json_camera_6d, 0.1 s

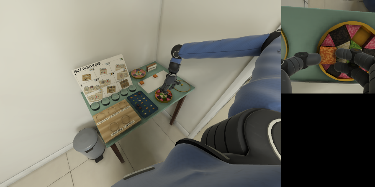R 241 -22 963, 0 68 74, -81 43 -39, 26, tips 0 -25 160, 15 23 160, -15 23 160. Base. Camera 1537, 0 -67 -74
{"arm": {"position": [0.241, -0.022, 0.963], "rotation": [0.583, 0.595, -0.552, -0.812, 0.431, -0.393], "gripper": 0.026, "thumb": [0.000, -0.025, 0.160], "index": [0.015, 0.023, 0.160], "middle": [-0.015, 0.023, 0.160]}, "base": [0.000, 0.000, 0.000]}

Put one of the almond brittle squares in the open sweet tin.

{"arm": {"position": [0.241, -0.019, 0.969], "rotation": [0.583, 0.595, -0.552, -0.812, 0.431, -0.393], "gripper": 0.011, "thumb": [0.000, -0.015, 0.155], "index": [0.015, 0.016, 0.157], "middle": [-0.015, 0.016, 0.157]}, "base": [0.000, 0.000, 0.000]}
